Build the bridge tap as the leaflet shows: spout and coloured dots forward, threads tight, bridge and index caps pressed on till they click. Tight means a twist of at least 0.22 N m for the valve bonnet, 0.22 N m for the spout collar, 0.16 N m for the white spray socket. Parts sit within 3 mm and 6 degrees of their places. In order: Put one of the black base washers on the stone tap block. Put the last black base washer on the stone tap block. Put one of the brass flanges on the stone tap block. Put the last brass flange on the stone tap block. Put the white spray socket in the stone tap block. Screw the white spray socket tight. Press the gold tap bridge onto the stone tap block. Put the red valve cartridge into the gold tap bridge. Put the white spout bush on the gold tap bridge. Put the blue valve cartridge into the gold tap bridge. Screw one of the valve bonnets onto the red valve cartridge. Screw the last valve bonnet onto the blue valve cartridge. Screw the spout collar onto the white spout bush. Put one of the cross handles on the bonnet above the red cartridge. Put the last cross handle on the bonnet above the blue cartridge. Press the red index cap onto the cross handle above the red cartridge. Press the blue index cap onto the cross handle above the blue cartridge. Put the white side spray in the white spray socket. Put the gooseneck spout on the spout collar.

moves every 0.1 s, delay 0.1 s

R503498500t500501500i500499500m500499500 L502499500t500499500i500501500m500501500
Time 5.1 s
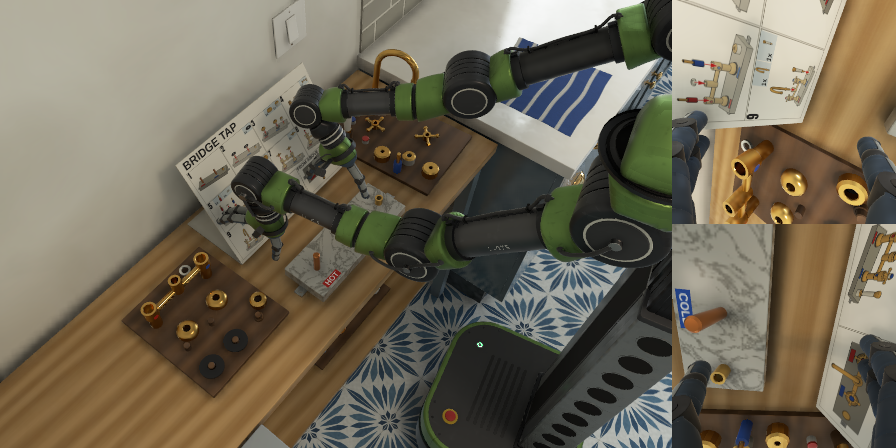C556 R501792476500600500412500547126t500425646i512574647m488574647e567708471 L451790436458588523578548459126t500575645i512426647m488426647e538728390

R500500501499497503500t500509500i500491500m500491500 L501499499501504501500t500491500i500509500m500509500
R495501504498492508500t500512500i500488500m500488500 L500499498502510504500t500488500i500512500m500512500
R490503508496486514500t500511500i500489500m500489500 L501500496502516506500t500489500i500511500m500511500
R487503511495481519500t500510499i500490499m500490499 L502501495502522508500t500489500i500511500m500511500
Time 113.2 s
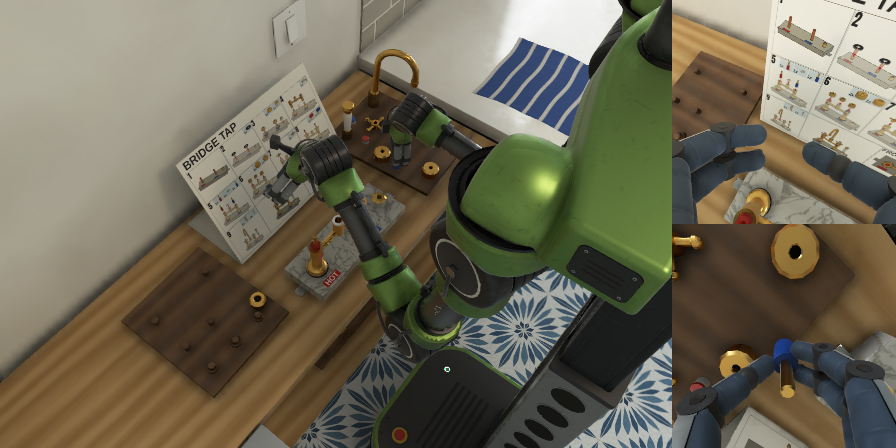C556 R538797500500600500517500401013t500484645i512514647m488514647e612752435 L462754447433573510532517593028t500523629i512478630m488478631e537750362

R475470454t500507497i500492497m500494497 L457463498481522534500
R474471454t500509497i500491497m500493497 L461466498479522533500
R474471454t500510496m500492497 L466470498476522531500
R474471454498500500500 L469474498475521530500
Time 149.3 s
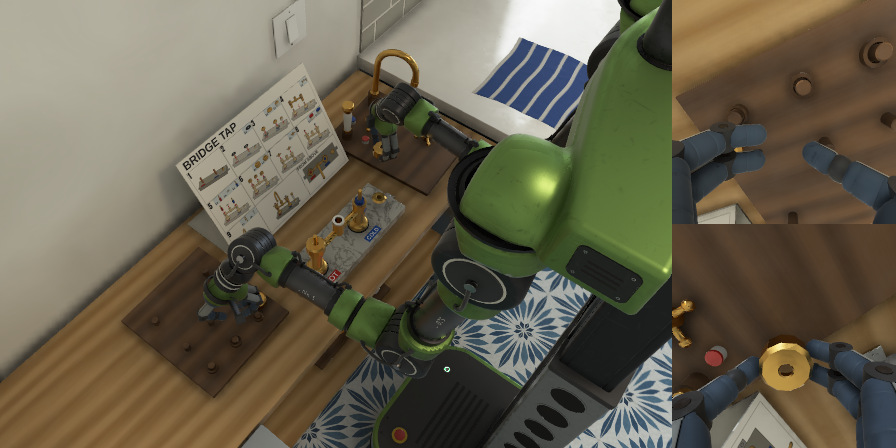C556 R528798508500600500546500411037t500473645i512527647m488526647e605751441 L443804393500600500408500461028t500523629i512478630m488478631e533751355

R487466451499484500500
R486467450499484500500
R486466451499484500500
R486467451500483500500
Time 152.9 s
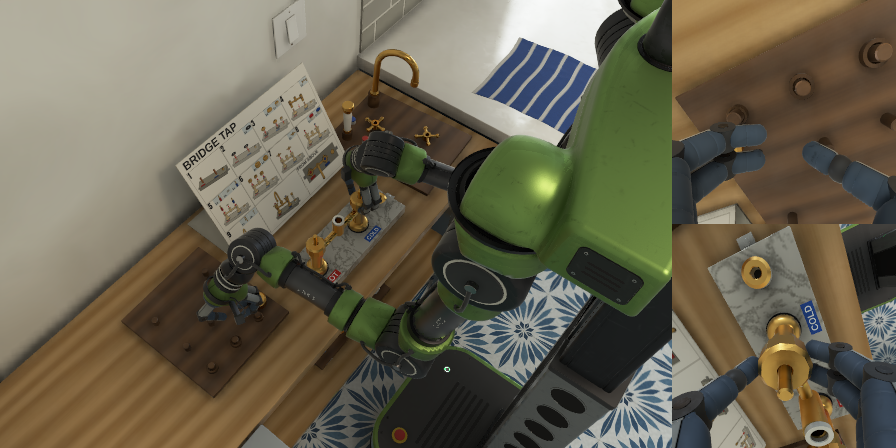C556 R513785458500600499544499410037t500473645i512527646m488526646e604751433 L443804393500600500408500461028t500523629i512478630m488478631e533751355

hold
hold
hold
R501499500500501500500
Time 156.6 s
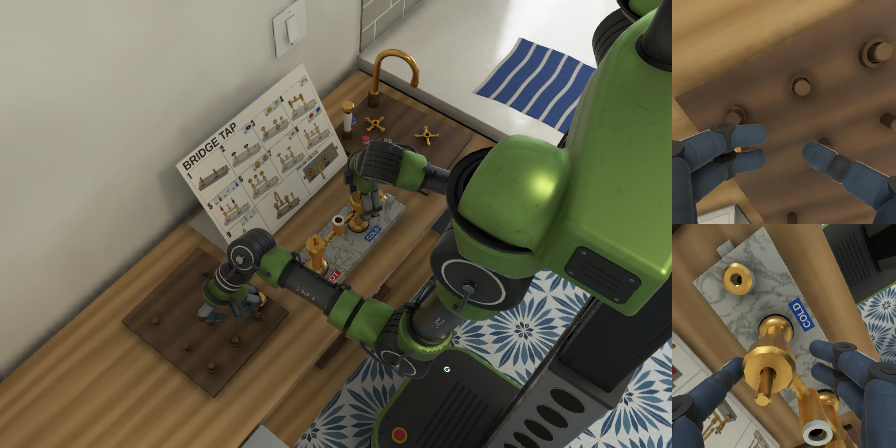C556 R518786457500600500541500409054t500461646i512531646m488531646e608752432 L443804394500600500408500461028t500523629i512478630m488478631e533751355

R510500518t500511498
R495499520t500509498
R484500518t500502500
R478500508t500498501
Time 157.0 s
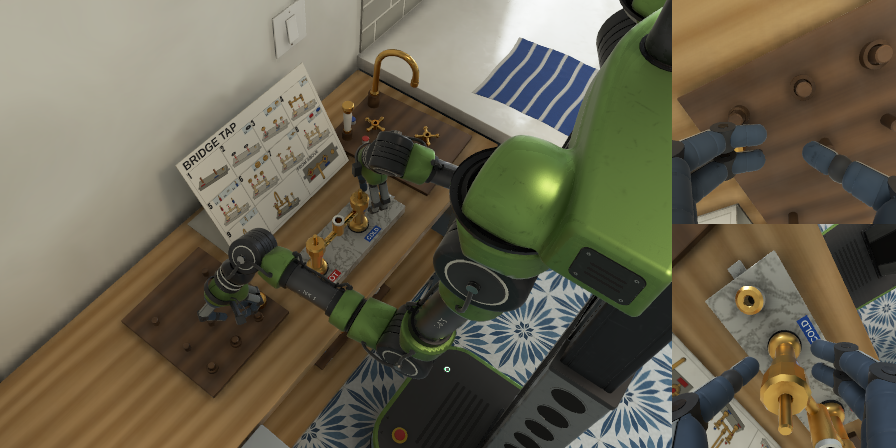C556 R517786463500600500541500409047t500470644i512532646m488537647e607752433 L443804393500600500408500461028t500523629i512478630m488478631e533751355

R475500498
R473499494t500497501m500492500
R474499493i500498500m500488499
R481500488t500499500i500491500m500488499
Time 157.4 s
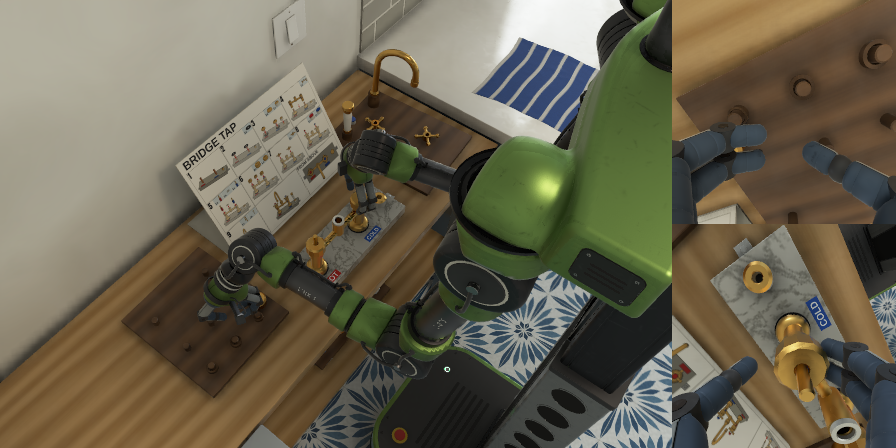C556 R509785460500600500541500409054t500467646i512543647m488533647e599751434 L443804393500600500408500461028t500523629i512478630m488478631e533751355

R492500482i500486499
R506500479i500485499m500499500
R518499481i500489499m500502500
R524499491i500498500m500503500
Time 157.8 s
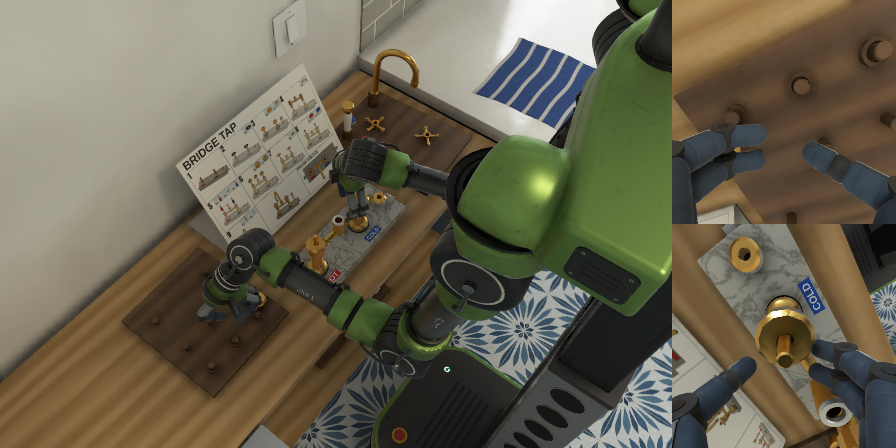C556 R510786454500600500541500409045t500467645i512528646m488530646e600751433 L443804393500600500408500461028t500523629i512478630m488478631e533751355

R527499501i500503500
R528500507
R529500508t500507499
R522500512t500511499
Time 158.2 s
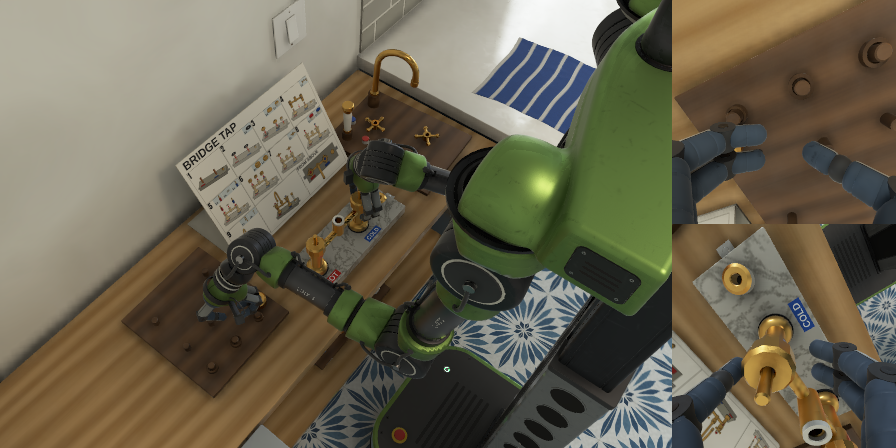C556 R517786456499600500541500409055t500459646i512531646m488532646e608752432 L443804393500600500408500461028t500523629i512478630m488478631e533751355

R510500518t500512499
R495500521t500509499
R483500518t500501500
R478500508t500497500
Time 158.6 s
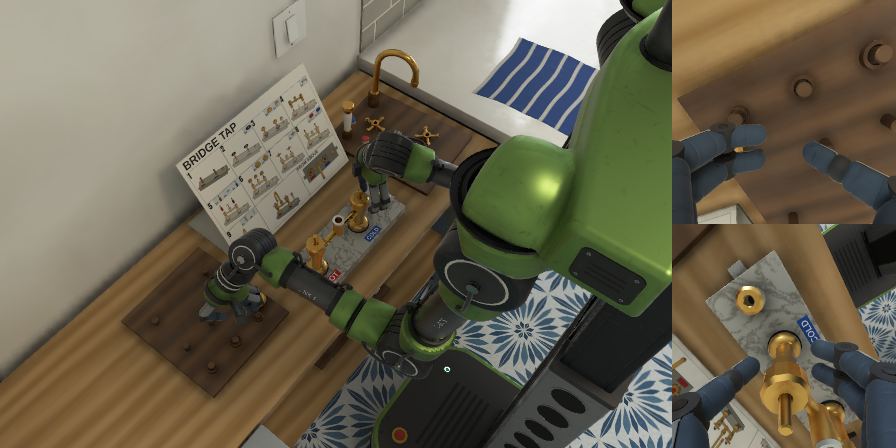C556 R518786462500600500541500409045t500471645i512532646m488533646e607752433 L443804393500600500408500461028t500523629i512478630m488478631e533751355

R475499498
R474499494m500491500
R474499493i500498500m500488499
R481500488i500491499m500488499
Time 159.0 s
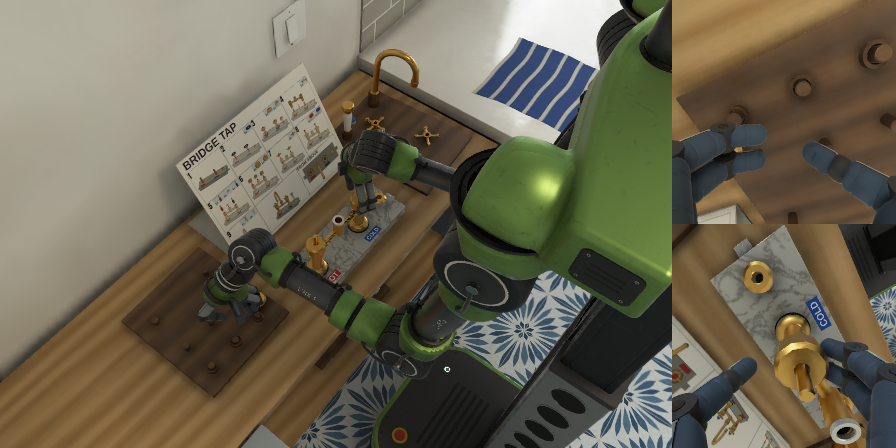C556 R509786460500600500541500409054t500467645i512543647m488533647e600751434 L443804393500600500408500461028t500523629i512478630m488478631e533751355

R491500482i500486499m500492499
R506500479i500485499m500499500
R518499481i500489499m500502500
R525499491i500498500m500503500
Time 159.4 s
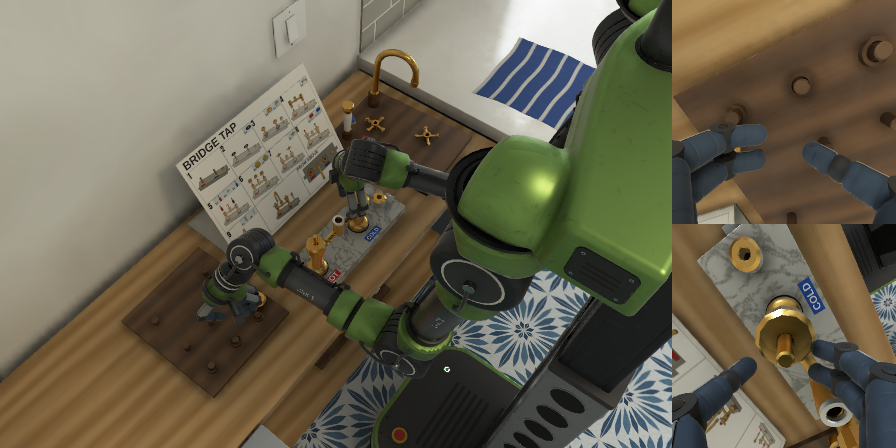C556 R510786454500600500541500409045t500467645i512528646m488530646e600751433 L443804393500600500408500461028t500523629i512478630m488478631e533751355

R527499501i500503500
R528500507t500501500
R529500508t500507500
R521500512t500511500
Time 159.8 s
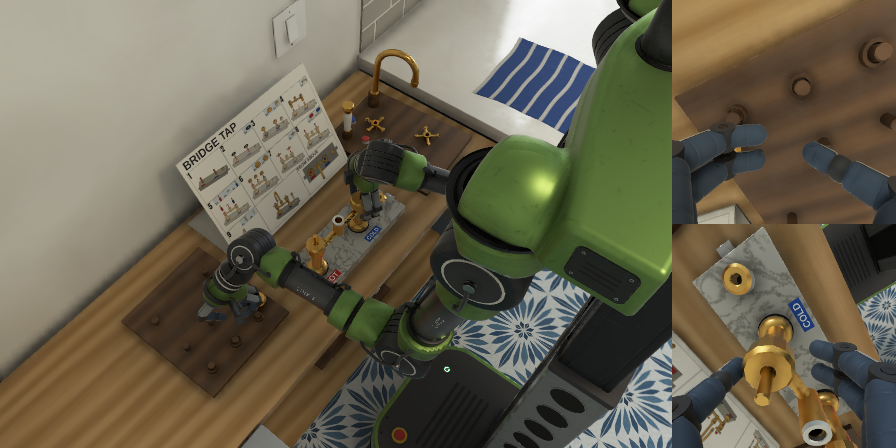C556 R517786456499600500541500409055t500459646i512531646m488531646e608752432 L443804393500600500408500461028t500523629i512478630m488478631e533751355

R510500518t500512499
R495499521t500509499
R484500518t500501500
R478500508t500497500
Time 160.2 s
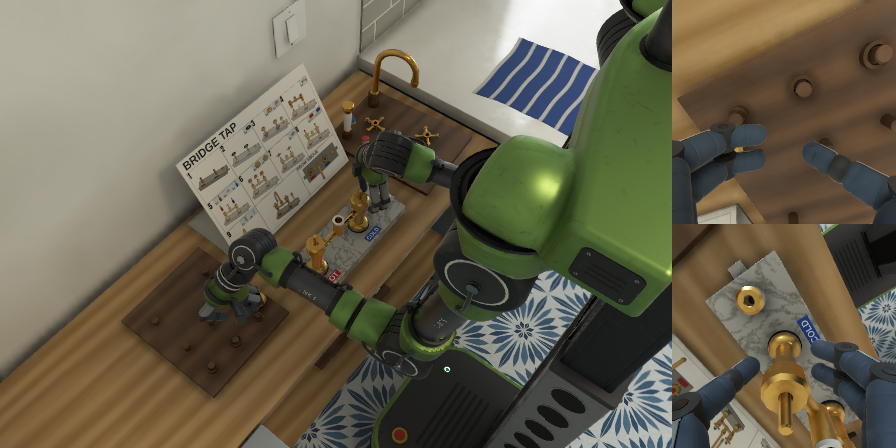C556 R518786462500600500541500409045t500471645i512531646m488533646e607752433 L443804393500600500408500461028t500523629i512478630m488478631e533751355

R475500498
R473499494
R473499493i500498500m500488500
R481500488i500491500m500488500
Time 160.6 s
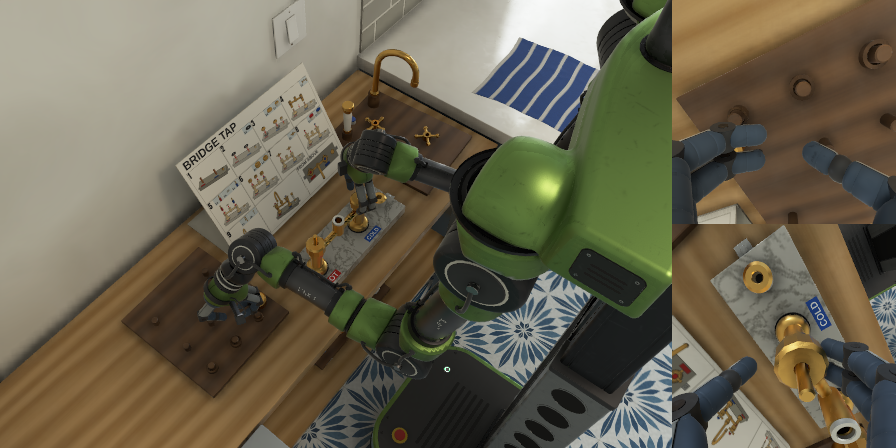C556 R508785460500600500541500409054t500467645i512543647m488533647e599751434 L443804393500600500408500461028t500523629i512478630m488478631e533751355

R492500482i500486500
R507500479i500485499m500499500
R518499481i500489499m500502500
R524499491i500498500m500503500
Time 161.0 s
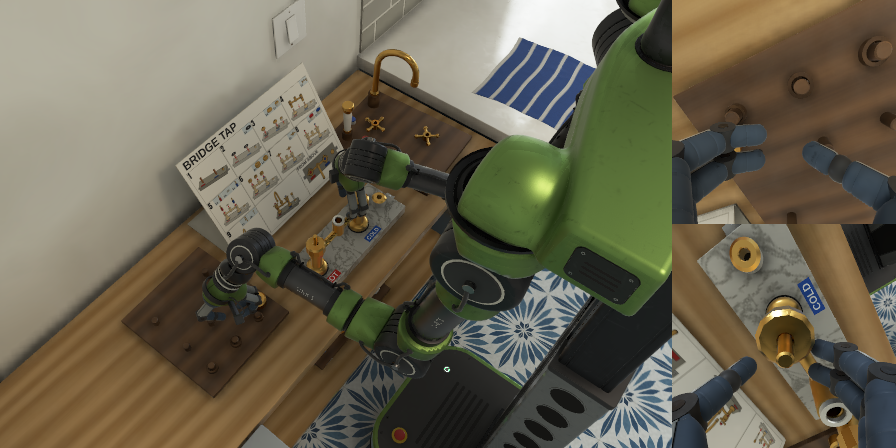C556 R510786454500600500541500409045t500467645i512528646m488530647e600751433 L443804393500600500408500461028t500523629i512478630m488478631e533751355

R527499501i500503500
R528500507
R529500508t500507500
R522500512t500511499
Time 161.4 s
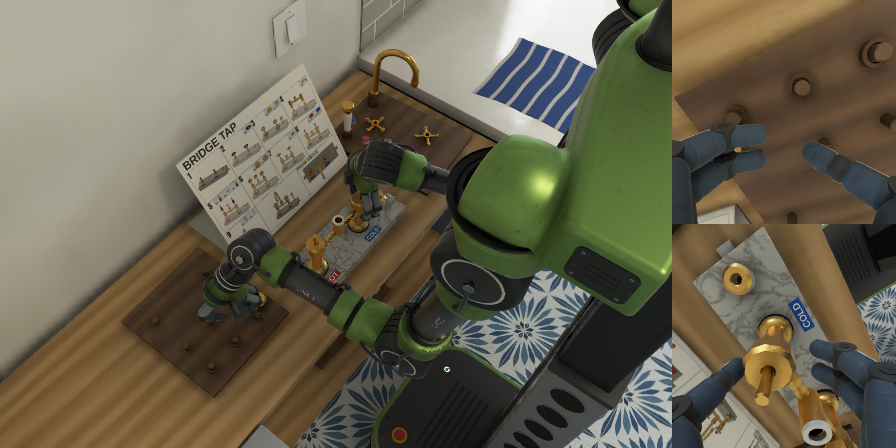C556 R517786456499600500541500409055t500459646i512531646m488531647e608752432 L443804393500600500408500461028t500523629i512478630m488478631e533751355

R512500517t500511499
R503500515t500509499
Rt500501500
Rt500498500
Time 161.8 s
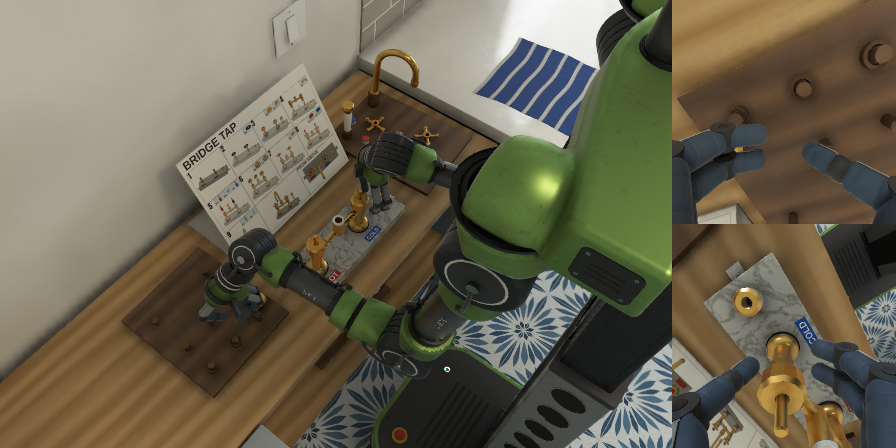C556 R520786461500600500541500409045t500470645i512532646m488532647e610752433 L443804393500600500408500461028t500523629i512478630m488478631e533751355

hold
Rt500498500
R500499501
R494499505
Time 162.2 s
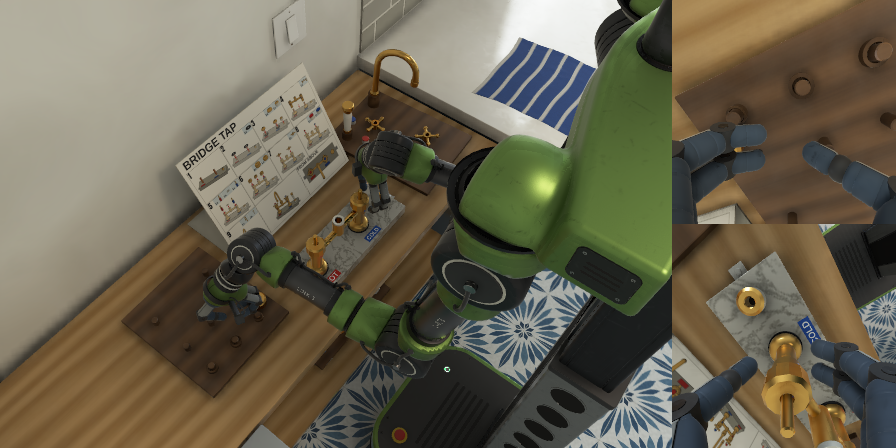C556 R520786461500600500541500409047t500468645i512532646m488532647e610752433 L443804393500600500408500461028t500523629i512478630m488478631e533751355

R485499509t500499500
R479499504
R476499497
R473499494m500491499
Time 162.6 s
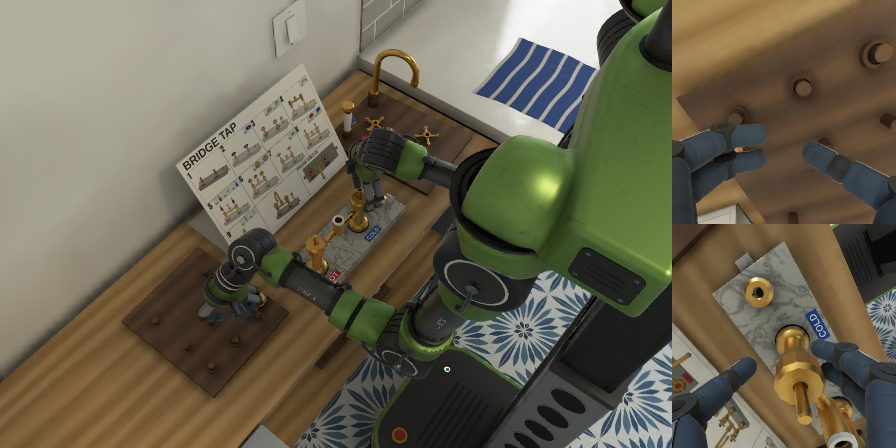C556 R513786462501600500541499409054t500467645i512536647m488541647e604751434 L443804393500600500408500461028t500523629i512478630m488478631e533751355

R473500493m500488499
R480500488i500492500m500488499
R492500482i500487499m500493499
R507500480i500485499m500499500
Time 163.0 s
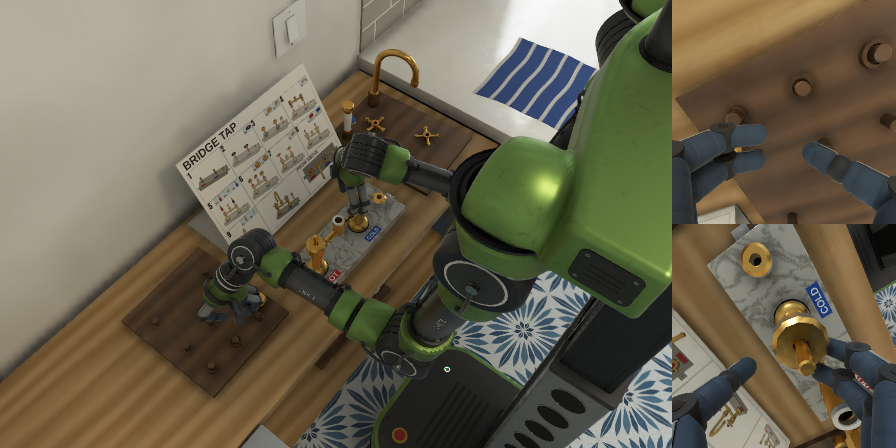C556 R507786457500600500541500409047t500467645i512534647m488529646e598750433 L443804393500600500408500461028t500523629i512478630m488478631e533751355

R518499482i500490499m500503500
R524499491i500499500
R527499501i500503500
R528500507
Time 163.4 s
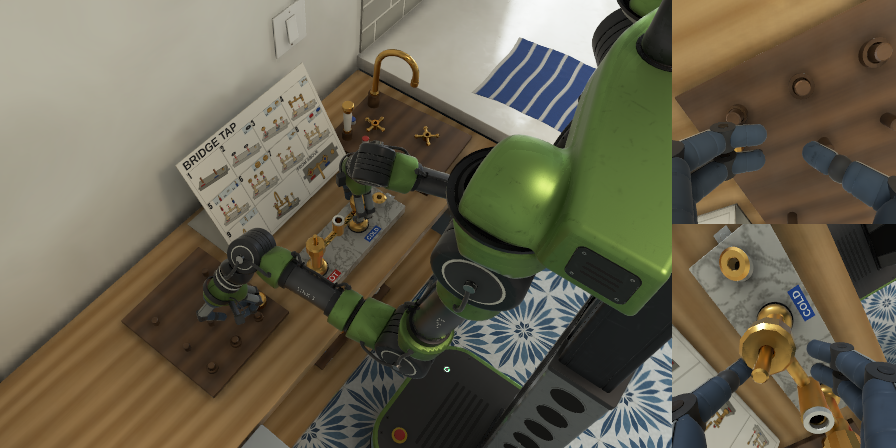C556 R514785455499600500541501409055t500459646i512530646m488532646e604751432 L443804393500600500408500461028t500523629i512478630m488478631e533751355

R529500508t500507499
R522500512t500511499
R511500518t500512499
R495499521t500509499
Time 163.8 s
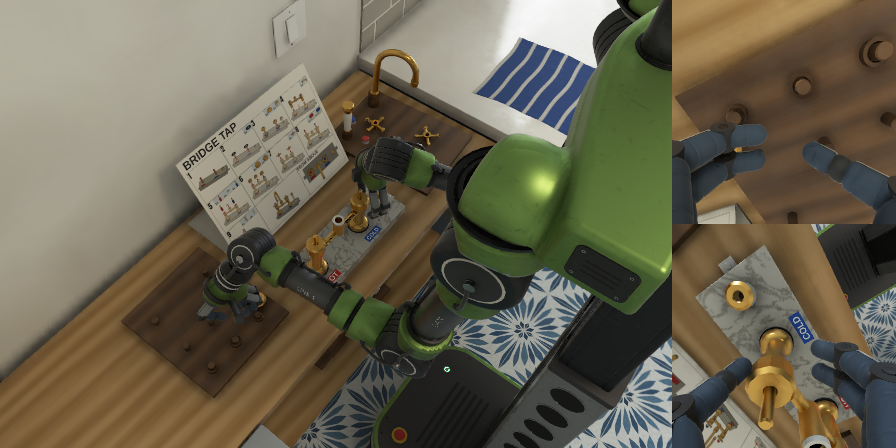C556 R520786459500600500541500409047t500467645i512532646m488532646e610752432 L443804393500600500408500461028t500523629i512478630m488478631e533751355

R483500518t500501500
R477500508t500498500
R476500498t500497501
R473499494m500491500
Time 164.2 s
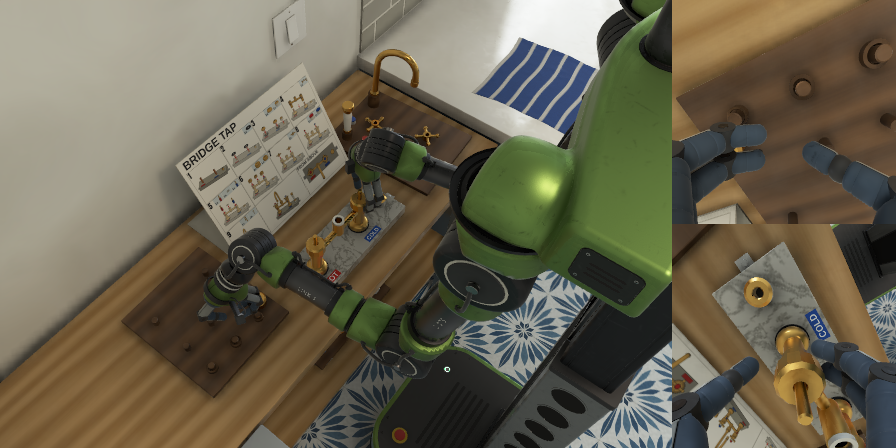C556 R514786462501600500541499409052t500468645i512533646m488542647e604751434 L443804393500600500408500461028t500523629i512478630m488478631e533751355

R473498492m500487499
R479498487t500499500i500493500m500486499
R489499482i500487499m500489499
R503499487i500485499m500498500
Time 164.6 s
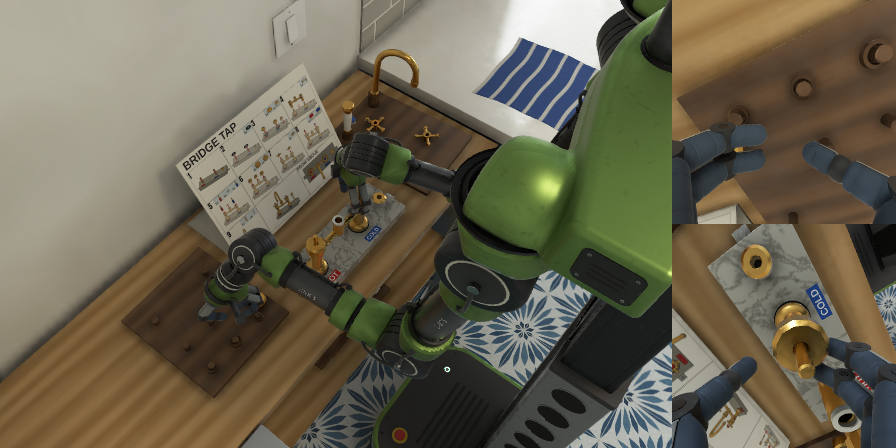C556 R507786457500600500541500409047t500467645i512534647m488528646e598750433 L443804393500600500408500461028t500523629i512478630m488478631e533751355

R513499495i500489499m500503500
R520499503i500498500
R521499506
R515499505
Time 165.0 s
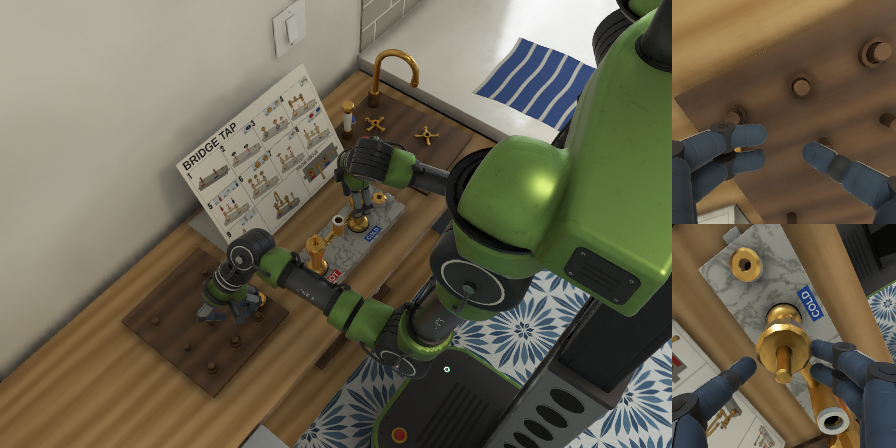C556 R513785458500600500541500409047t500467645i512530647m488531646e603751433 L443804393500600500408500461028t500523629i512478630m488478631e533751355

R507500503i500501500
hold
hold
Ri500501500
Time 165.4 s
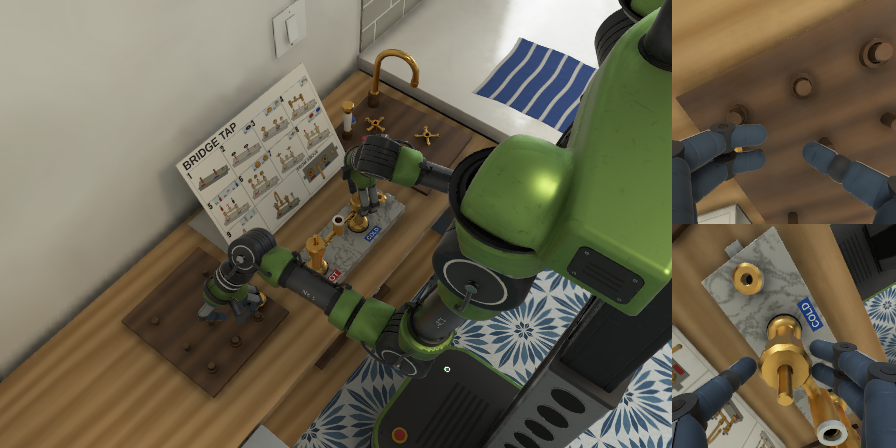C556 R513786459500600500541500409047t500467645i512531647m488531646e604751433 L443804393500600500408500461028t500523629i512478630m488478631e533751355

Rt500504500i500496500m500496500
Rt500505500i500495500
Rt500505500m500496500
Rt500505500i500495500m500496500
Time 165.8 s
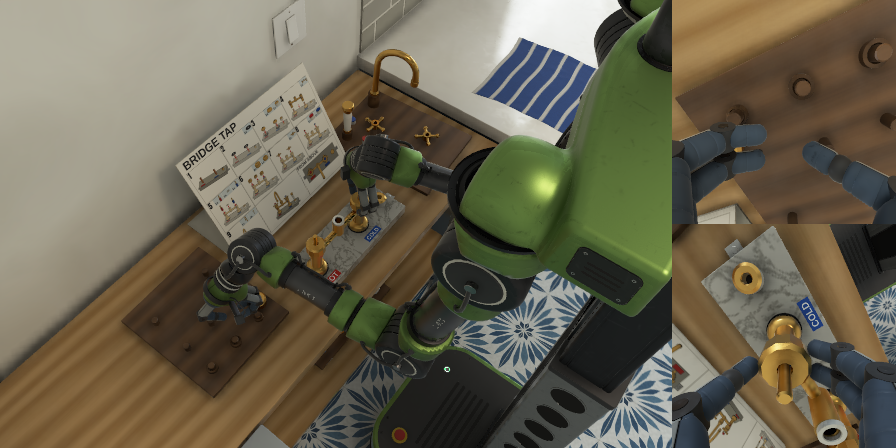C556 R513786458500600500541500409040t500471646i512528647m488528646e604751433 L443804393500600500408500461028t500523629i512478630m488478631e533751355

Rt500499500i500501500m500496500
Rt500501500i500499500m500500501
Rt500513496i500490497m500492498
Rt500525491i500480494m500483495
R501500500500503500500t500532486i500474491m500476491
R502499500500520500500
R502499499500540500500i500474491m500476491
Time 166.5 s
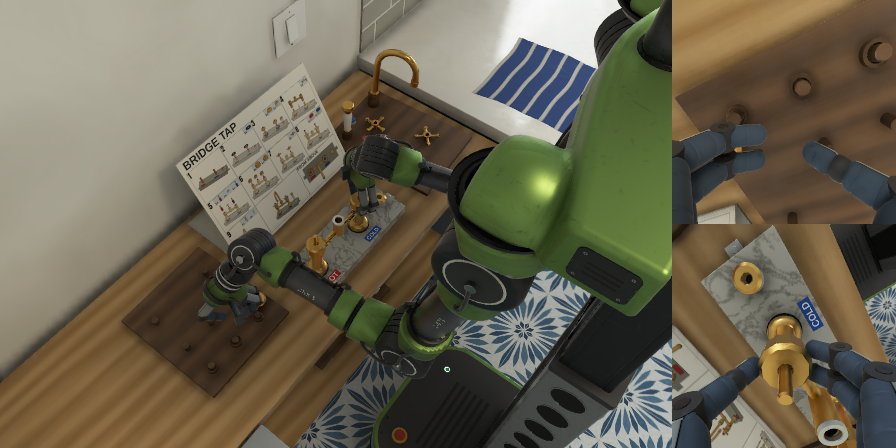C556 R513786459500600500535500406036t500473644i512527646m488526646e603751433 L443804393500600500408500461028t500523629i512478630m488478631e533751355

R502499499500554500500m500476492
R502499499500556500500
R502499499501541500500
hold
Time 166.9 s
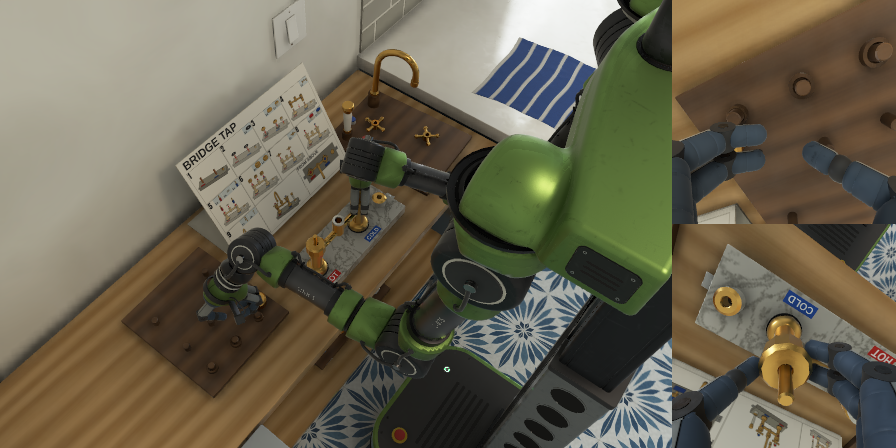C556 R514786459500600500477499403036t500473644i512526646m488526646e594749434 L443804393500600500408500461028t500523629i512478630m488478631e533751355

hold
R500499500500504500500
hold
hold
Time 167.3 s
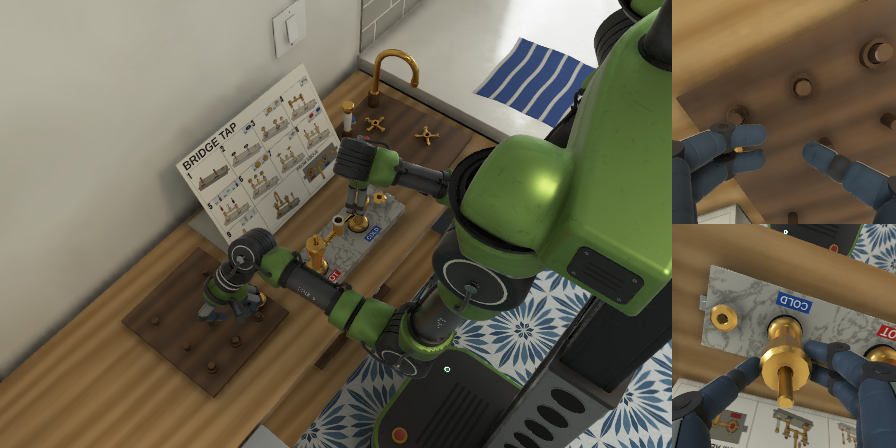C556 R514786459500600500471500404036t500473644i512525646m488527646e593749434 L443804393500600500408500461028t500523629i512478630m488478631e533751355

R499498500t500523492i500482495m500481494 L507499507
R499497499t500508498i500494499m500493499 L513499515
Rt500499500i500501500m500501500 L521499524500499500500
R499494500t500498500i500502500m500502500 L525499530
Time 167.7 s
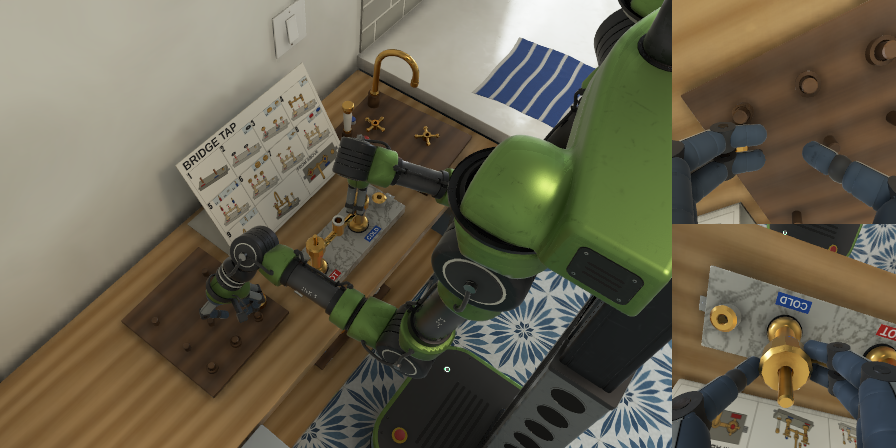C556 R514786458500600500471500404038t500471645i512527647m488527647e593749434 L447804398500600500408500461028t500523629i512478630m488478631e534751355

R500486500t500498500i500503500m500504500 L525499529
R501477500500499500500t500497500i500503500m500505500 L521499523
R502472499500493500500t500494500i500507500m500506500 L513499514
R502471499500487500500
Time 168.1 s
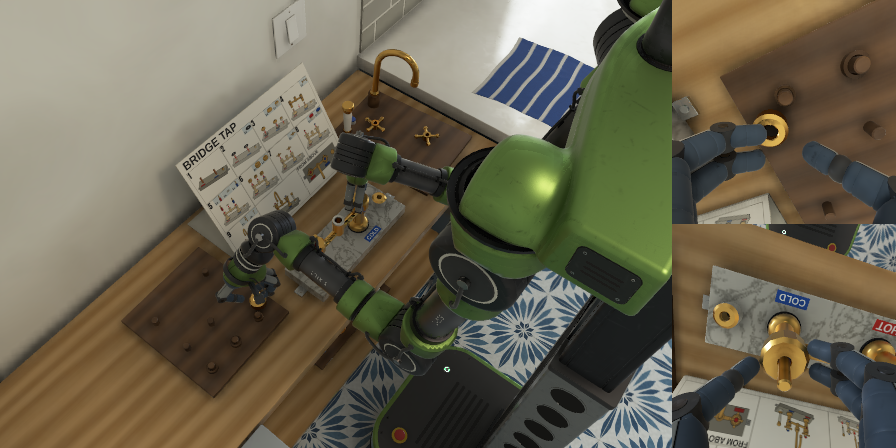C556 R513779459500600500472500404046t500468645i512531647m488532647e591749434 L454804406500600500408500460028t500523629i512478630m488478631e536751356

R502471499500482500500i500504500
R502472501500479500500
R505472507500479500500t500499501m500501500
R511476515501481500500
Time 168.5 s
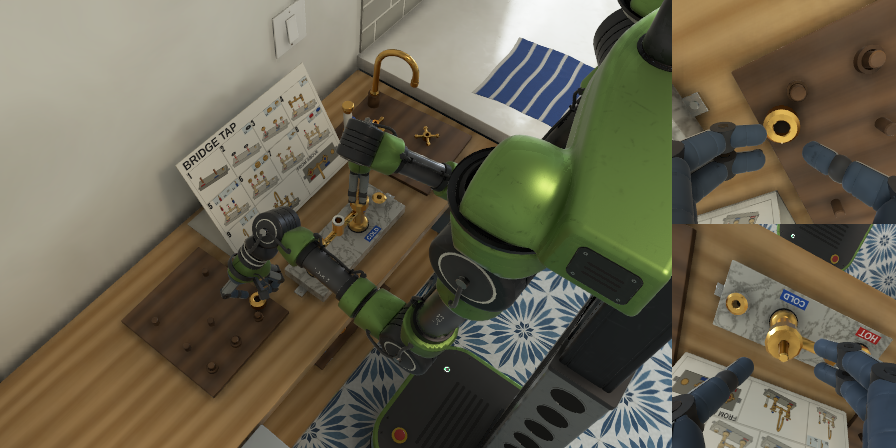C556 R514769459500600500495500400053t500464645i512534647m488534646e592749434 L454804407500600500408500460028t500523629i512478630m488478631e535751357

R520489528500491500500
R528504540500502500500 L502499500
R533516547500511500500
R534522549500515500500
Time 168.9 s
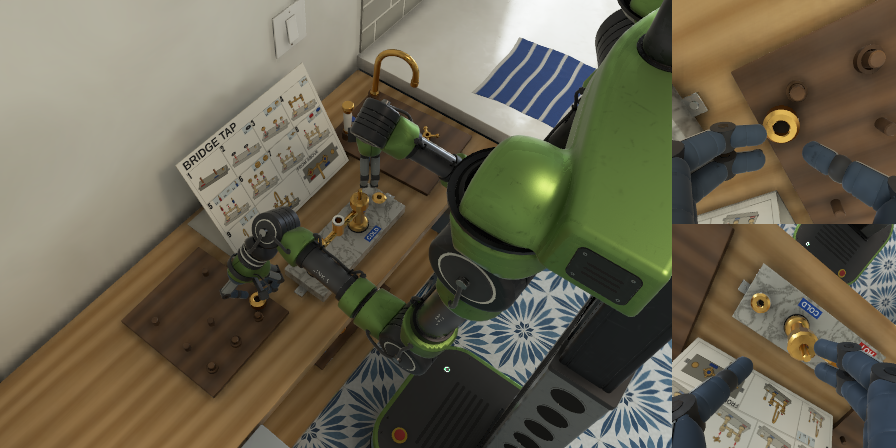C556 R522769471500600500498500400054t500464646i512534647m488535646e598750436 L454804407500600500408500460028t500523629i512478630m488478631e536751357

R534524549501516500500
R533525549501517500500
R533525549501517500500
R533525549501518500500
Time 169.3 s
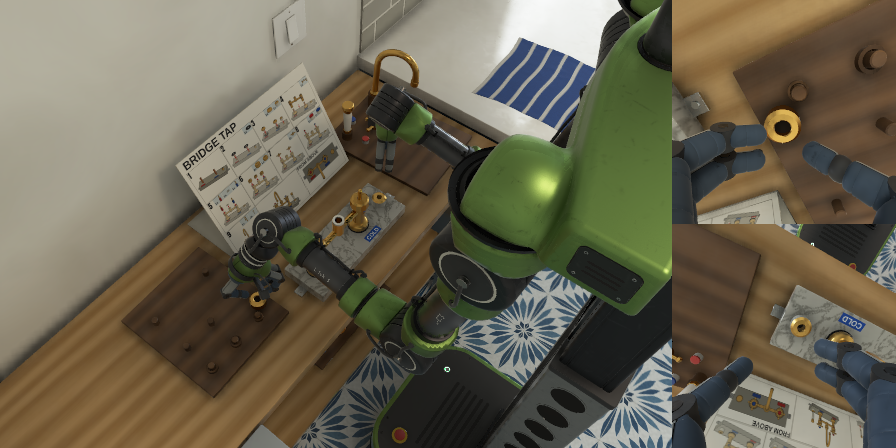C556 R533777489500600499478499402054t500464646i512534647m488535646e603751438 L454804407500600500408500460028t500523629i512478630m488478631e536751357

R534525549501517500500
R534525548500517500500
R534525548500517500500
R533524549501517500500
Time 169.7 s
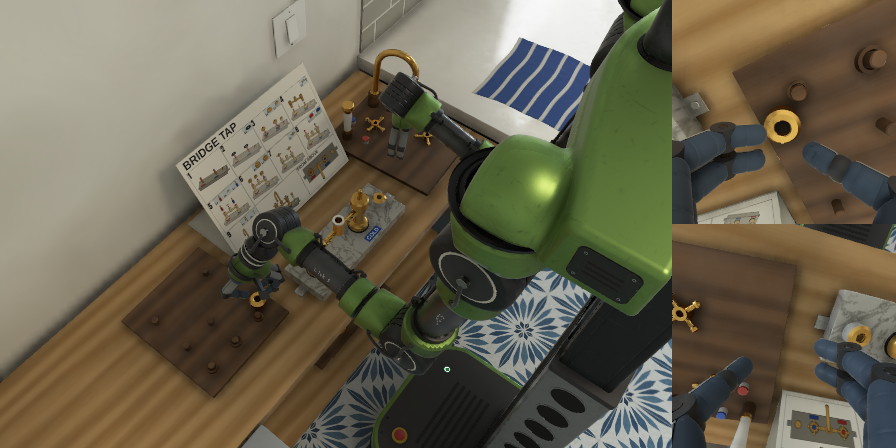C556 R543785504500600499461499408054t500464646i512534647m488535646e605751440 L454804407500600500408500460028t500523629i512478630m488478631e536751357

R533524549501518499500
R533525549501517499500
R532525548501517500500
R530525544501516500500
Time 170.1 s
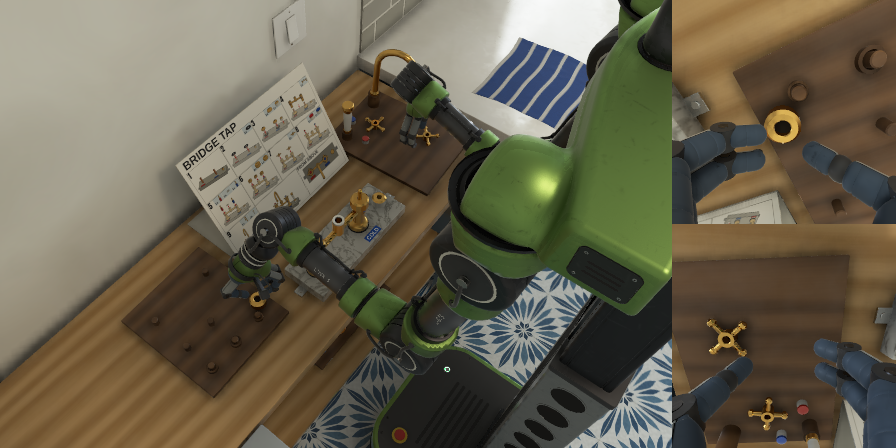C556 R555794521500600499442499418054t500464646i512534647m488535646e604750446 L454804407500600500408500460028t500523629i512478630m488478631e536751357

R522525531501511500500
R513525517501506499500
R506518506
R502508501501501500500
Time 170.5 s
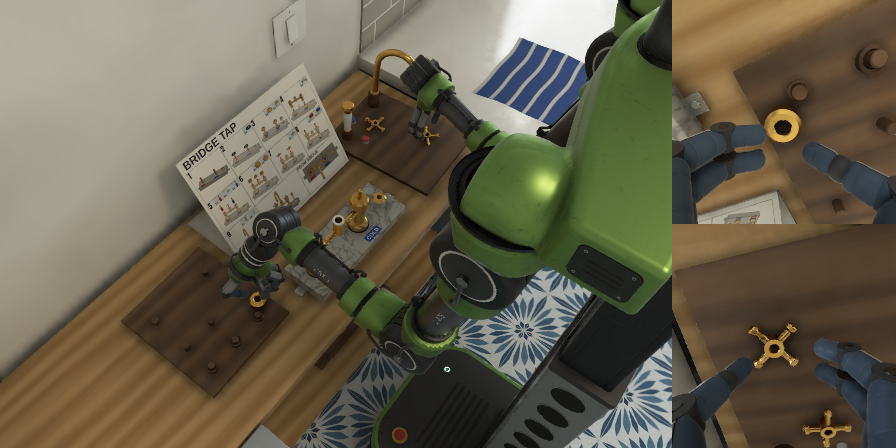C556 R562804532500600500432500426054t500464646i512534647m488535646e603749450 L454804407500600500408500460028t500523629i512478630m488478631e536751357

hold
hold
hold
hold
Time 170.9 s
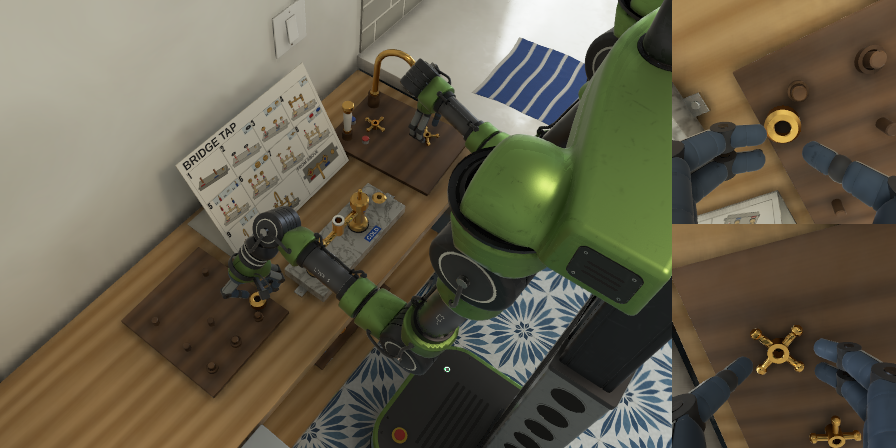C556 R562805532500600500432500427054t500464646i512534647m488535646e603749450 L454804407500600500408500460028t500523629i512478630m488478631e536751357

Lt500507507i500494507m500494506
Lt500523516i500478515m500478515
Lt500540517i500460517m500460517
Lt500541510i500456509m500455509
hold
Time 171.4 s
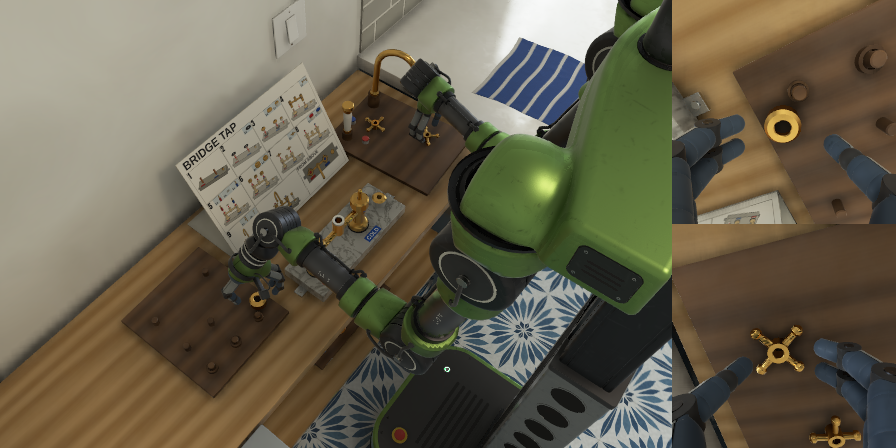C556 R562805532500600500432500427054t500464646i512534647m488535646e603749450 L454804407500600500408500460100t500559647i512442648m488442649e536751357

Lt500516498i500484498m500484498
hold
hold
L500501499t500496500i500504500m500504500
